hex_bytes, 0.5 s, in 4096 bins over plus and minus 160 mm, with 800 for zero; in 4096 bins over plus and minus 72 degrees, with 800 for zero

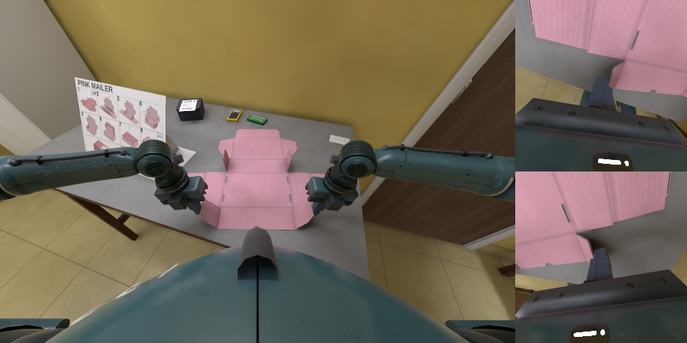R 168 448 253, -16 99 0, 99 16 -2, 0. L -173 447 254, 17 98 0, 98 -17 0, 0. Base. Head 0 48. Camera 1340, 0 74 67, 100 0 0

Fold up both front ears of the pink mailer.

80746F99B8FC7FA7FCFFF7FFB8F9A370F7FD804FFF800800800800800
